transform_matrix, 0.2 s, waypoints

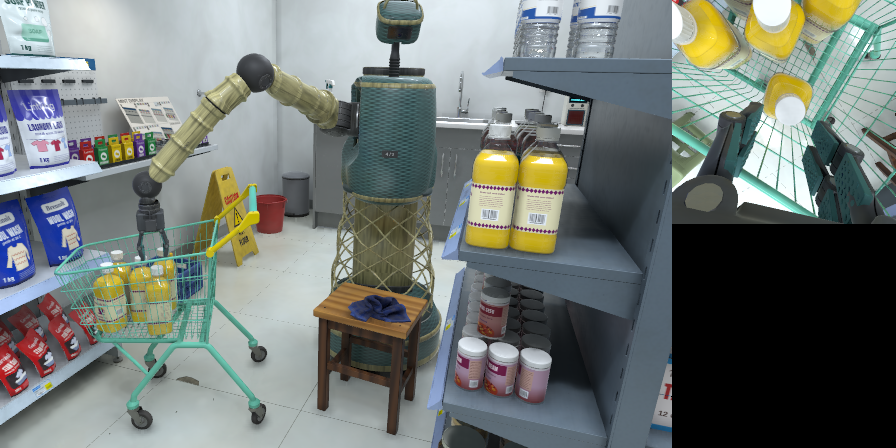R 650 -747 633, 0 0 -100, -43 90 0, 55. Base. Camera 2031 -23 1195, -95 -9 -29, -10 99 2
matrix: -0.902 -0.432 -0.003 0.650 -0.432 0.902 0.004 -0.747 0.001 0.005 -1.000 0.633; gripper: 0.055
base: 0.000 0.000 0.000

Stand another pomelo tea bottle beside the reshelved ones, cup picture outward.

matrix: -0.902 -0.432 0.000 0.650 -0.432 0.902 0.001 -0.746 0.000 0.001 -1.000 0.629; gripper: 0.056
